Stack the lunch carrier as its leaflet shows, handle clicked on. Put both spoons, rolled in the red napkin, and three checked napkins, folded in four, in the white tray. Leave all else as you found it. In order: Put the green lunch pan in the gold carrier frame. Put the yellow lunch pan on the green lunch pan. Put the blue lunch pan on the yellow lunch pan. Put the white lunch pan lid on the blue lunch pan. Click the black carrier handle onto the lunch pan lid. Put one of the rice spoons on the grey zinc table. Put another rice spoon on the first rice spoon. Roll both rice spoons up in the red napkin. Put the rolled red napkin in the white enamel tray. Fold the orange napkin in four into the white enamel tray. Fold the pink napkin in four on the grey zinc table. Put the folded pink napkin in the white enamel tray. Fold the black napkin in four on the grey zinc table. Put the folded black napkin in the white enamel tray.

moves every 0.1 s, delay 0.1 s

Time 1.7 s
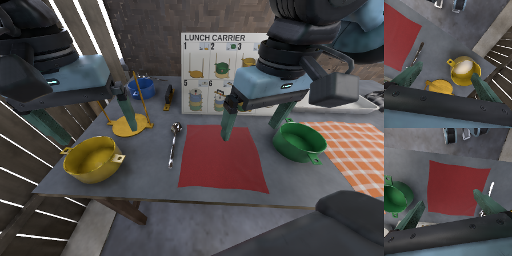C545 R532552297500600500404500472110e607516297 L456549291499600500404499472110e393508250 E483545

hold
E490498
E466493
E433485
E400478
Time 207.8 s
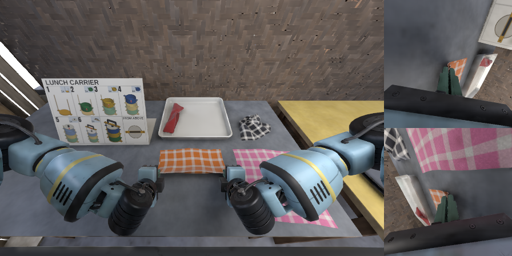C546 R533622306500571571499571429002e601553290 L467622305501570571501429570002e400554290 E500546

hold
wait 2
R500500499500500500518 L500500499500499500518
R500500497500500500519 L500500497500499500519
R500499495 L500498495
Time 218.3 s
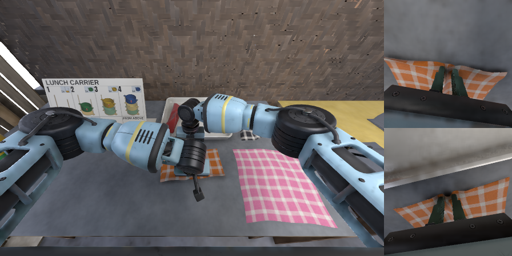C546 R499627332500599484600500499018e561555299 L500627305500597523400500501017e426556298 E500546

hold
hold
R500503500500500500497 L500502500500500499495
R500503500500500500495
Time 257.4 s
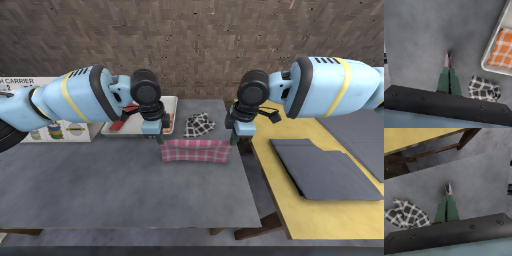C546 R538596323500600500499500400002e605526286 L472596323500600500501500600002e401542292 E500546

R497494518 L497493517e505493502
R497493518 L497493517
R497493519501499500500 L497494516501499500500
R497494519 L497495516
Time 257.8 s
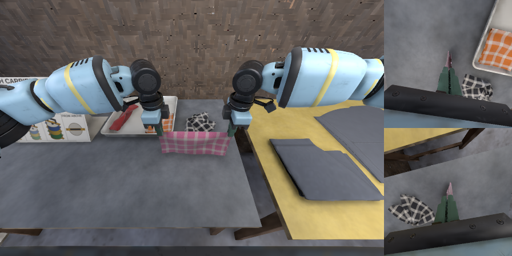C546 R537592331500600500500500400002e600525288 L471593331500600500500500600002e404540293 E500546

R497494518 L498494517
R498497516502500500500 L498496516501499500500
R499499514503500500500 L498498514503499500500
R499500514504499500500 L499499513504500500500
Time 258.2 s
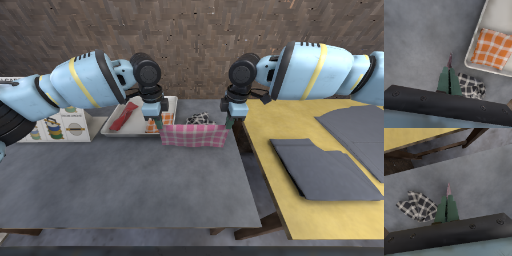C546 R536591338500600502500502400002e597526290 L470591337500600501499499600002e406539293 E500546

R499500514504499500500 L499500513505500500500
R499500513504500500500 L499501513504500500500
R499500513504500500500 L499501512504500501500
R499500508 L499500508
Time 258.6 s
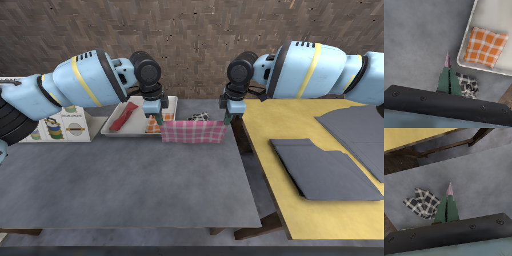C546 R535591344500600508501508400002e595526291 L469591344500600508499492600002e407539294 E500546

R500500503
hold
hold
hold
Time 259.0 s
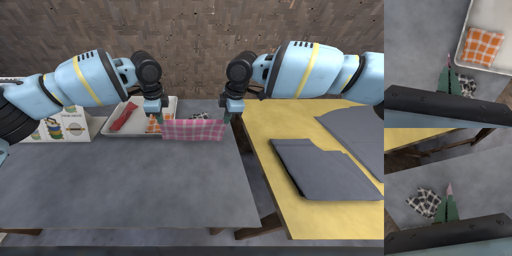C546 R535591345500600508501508400002e595526291 L469591344500600509500491600002e407539294 E500546

hold
hold
hold
hold
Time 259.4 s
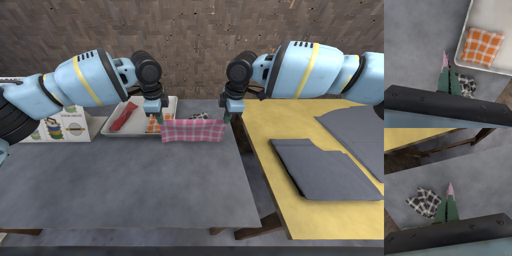C546 R535591345500600508501508400002e595526291 L469591344500600509499491600002e407539294 E500546

hold
hold
hold
hold
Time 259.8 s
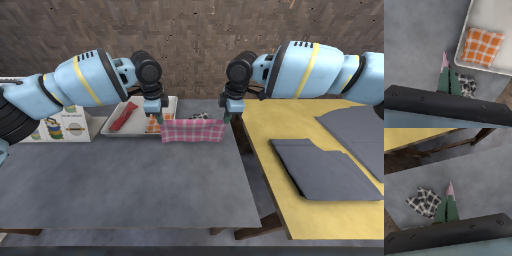C546 R535591345500600508501508400002e595526291 L469591344500600509499491600002e407539294 E500546

hold
hold
hold
R500501499501500500500
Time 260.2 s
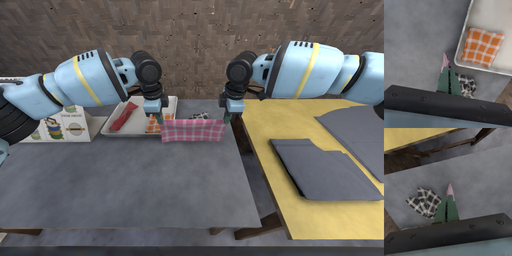C546 R535591345500600508501508400002e595526291 L469591344500600509499491600002e407539294 E500546

R500504497503500500500e502495498 L500504497502499500500
R500508493505500500500e506496496 L501508493505499500500e491500496
R500509491506500500500 L500510491506500500500
R500509491506500500500 L500509491506500500500
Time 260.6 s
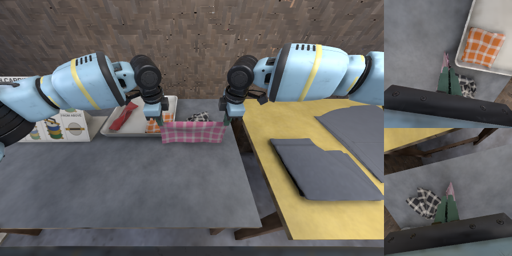C546 R535593343500599515501515401002e597525290 L469593342500599515499485599002e404539293 E500546

R500512489505500500500 L500513489506500500500
R499512489506500500500 L500511489507500500500
R500512488507500500500 L499511489507500500500
R500512488507500500500 L500512489507500500500
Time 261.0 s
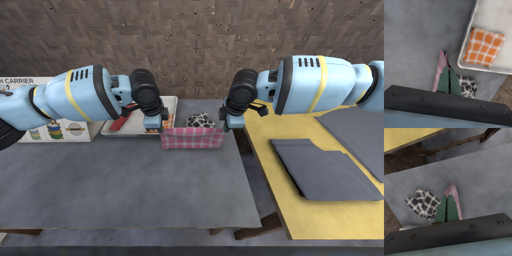C546 R535599338500597524501524403002e601526288 L469598337500597524499476597002e400542291 E500546

R500512488507500501500 L500513489507500500500
R500512489507500500500 L500513488507500500500
R500512488507500500500 L500512488507500500500
R500511488507500500500 L500511489507500500500
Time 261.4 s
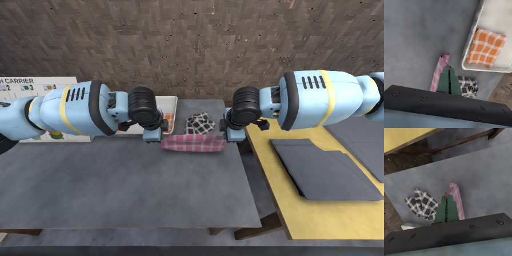C546 R535604333500594534501534406002e604528287 L469604332500594534499466594002e396545289 E500546

R500512488507500500500e503502499 L500512488507500500500
R500513488507500500500 L500513487507500500500
R500512487508500500500 L500512487507500501500
R501512487508500500500 L500512487508500501500
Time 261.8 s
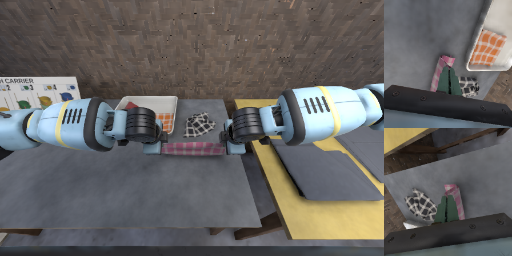C546 R535608328500590543501543410002e605529287 L469608328500590543499457590002e395547288 E500546

R501513487508500500500 L500512487508500500500
R500512487507500500500 L500512488508500500500e499507499
R500512487507500500500 L500513488507500500500
R500512487507500500500 L500512487507500500500
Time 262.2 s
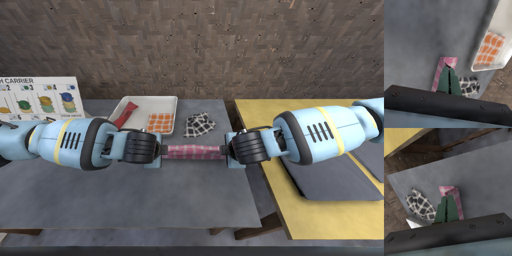C546 R535614322500584554501554416002e606535287 L469614321500584554499446584002e394552287 E500546

R500510488507500500500 L499511487507500501500
R500508488507500500500 L499509488507500501500
R500508488506500500500e495511503 L500508488506500500500
R500508488506500500500e493509504 L500508488506500500500
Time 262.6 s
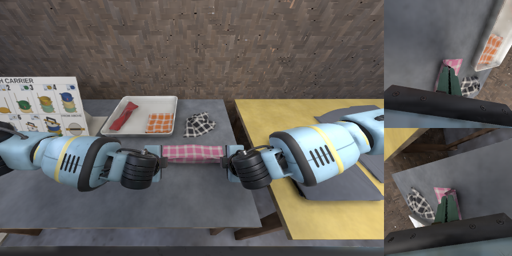C546 R535617317499579561501561421002e605539288 L469617317500579561499439579002e394556287 E500546

R500508488506500500500e494513503 L500508488506500500500
R500508488506500500500e495514503 L500508488506500500500
R500508488506500500500 L500508488506500501500
R500508488505500500500 L500508488505500501500
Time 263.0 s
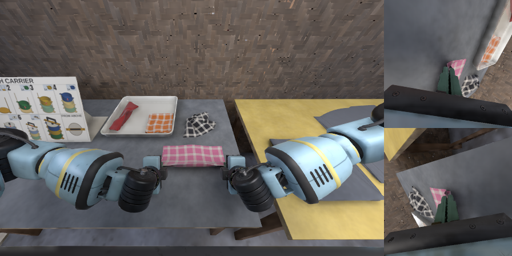C546 R535621311499573569501569427002e602545290 L469621311499573569499431573002e396562287 E500546

R500505493503500500500 L500504493503500500500
L500502497
R500500500
hold
hold
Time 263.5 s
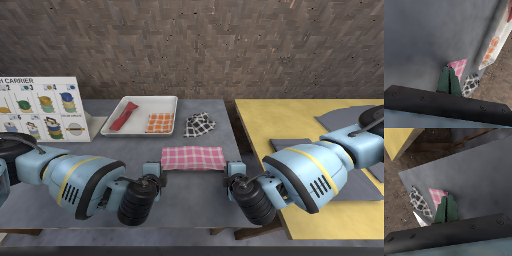C546 R535622309499571570501570429002e601548290 L469622309499571570499430571002e397564287 E500546

R500500499500500500518 L500500499500500500518
R500500497500500500519 L500500497500500500519
R500498495 L500498495
R500497494499500500505 L500497494499500500500
R500496493498500500500 L500496493498500500500
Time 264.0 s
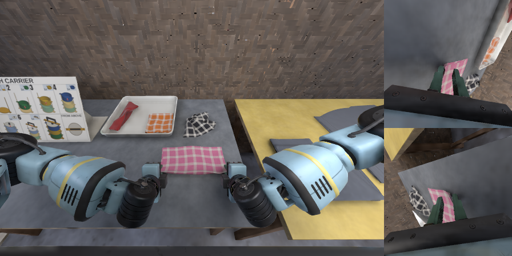C546 R535622308499571570501570429021e601548290 L469622308499571570499430571021e397564287 E500546

R500495493496500500503 L500495494496500500504
R501493496492500499500 L500493497492500500500
R501492500488501499500 L500491499488500500500
R500490501486500500500e508477495 L500490500486500500500e494481501
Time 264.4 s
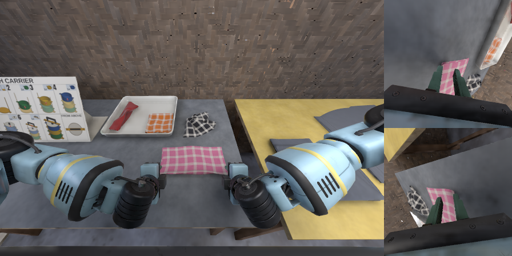C546 R535619306500577564501564423024e603543289 L469619305499577564500436577025e395561287 E500546

R500489501485500500505 L499490501485500500505
R501489500485500500500 L499489501485500500500
R500489500485500500500 L500489500485500499500
R500489500485500500500 L500489500485500499500
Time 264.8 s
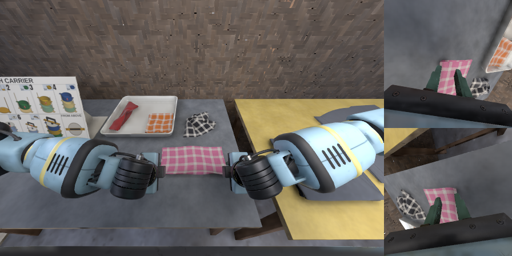C546 R535615306500589545501545411029e607534286 L469615305499589546500454589030e393553287 E500546

R500490501487500500500 L500489501486500500500
R500493501492500500500 L500493500492500500500
R500498500497500500503 L500498500497500500503
R500500499499500500500
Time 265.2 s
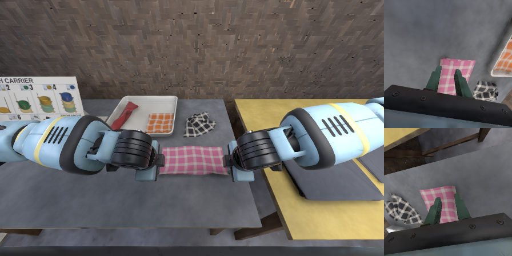C546 R535611306500595532501532405029e608531285 L469611306500595531499469595030e392551286 E500546

L500500500
hold
hold
R498499500499507502500 L503498507498507500500
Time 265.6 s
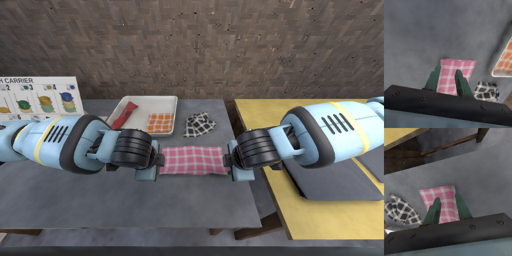C546 R535611306500595531501531405032e608531285 L469611305499595531499469595033e392551286 E500546

R495498500497513503500 L506497513496513501500
R493498499496516504500e494498504 L507496516495516501500
R493498499496516504500 L507497516494517501500
R493498499496516504500 L507496516494516501500
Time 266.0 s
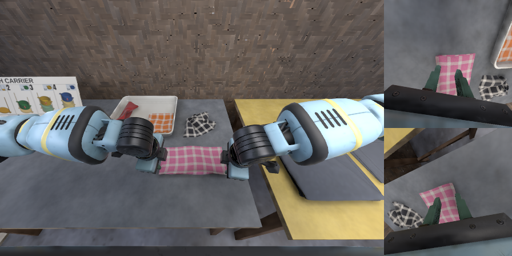C546 R533611306501596527482526405032e606532286 L471610311503597525518475595033e393549287 E500546

R493498499495516504503 L507497515495516501503
R493497499496515504500 L506496515495516501500e508493505
R493497499496516504500 L506496516495517501500
R493498499496516504500 L506496515495516502500
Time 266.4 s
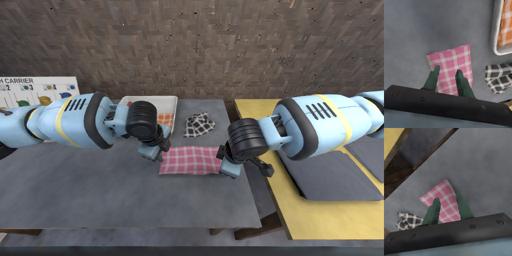C546 R530609305500598520456518412035e603533288 L474608318507599514544484589036e397546289 E500546

R493498499496516504500 L507496515495516502500
R494498499496515504500 L506496515495516501500
R493497499496515505500 L506496515495517501500
R493498499496516505500e497499501 L506496515495517501500
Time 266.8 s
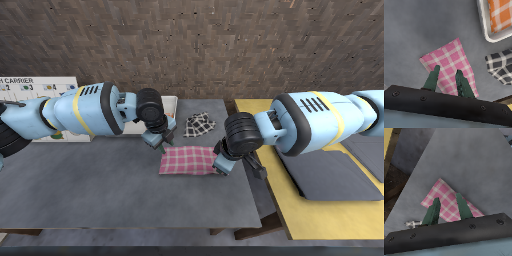C546 R527608305499599515438511422035e602534289 L477607324507600506561491578036e401546291 E500546

R493497500496516504503e498499501 L506496515495516501503
R493497499496516504500e498501501 L505496516495516502500
R492498499497516504500 L507497515495516501500
R489501500499516503500 L511501511496516501500
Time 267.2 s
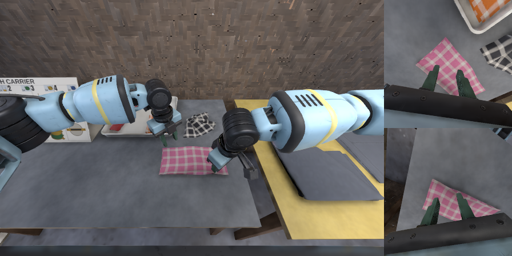C546 R524608305495599509419501442038e601535290 L480606332505600495581499559039e411546296 E500546

R485500502502515502500 L514502508498516500500
R483501501503516501500 L516503506498517500500
R483502501503516501500 L517503505498517499500
R484502502503516501500 L517504505499516499500
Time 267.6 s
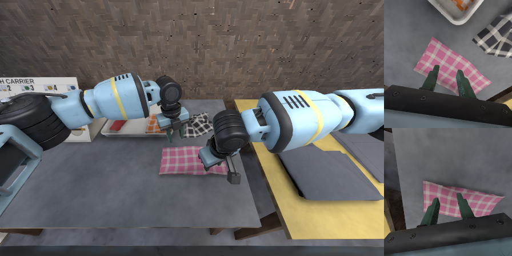C546 R517609305495599514407501463038e595536293 L486607335503599490593501537039e420548298 E500546

R484501502503516501500e482497507 L517504506499516499500
R484501502504516501500 L517503506499516500500e523500504
R484502502504516501500 L517503506499516500500e524499503
R484501502503516501500 L517502506499516499500
